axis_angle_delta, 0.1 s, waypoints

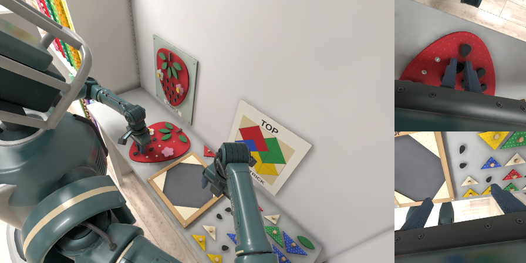R 368 -288 169, 1 0 -100, 8 -100 0, 110. L 328 134 23, 1 1 -100, -8 100 1, 15. Base. Camera 79 -434 742, 52 49 -70, 75 -66 9

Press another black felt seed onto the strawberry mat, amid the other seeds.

right position: 0.1 0.1 0.0; rotation: 0.31 0.92 -0.25 0.4
left position: 0.0 0.0 -0.5; rotation: -0.22 0.93 0.30 0.3; gripper: 0.8
base: 0.0 0.0 0.0
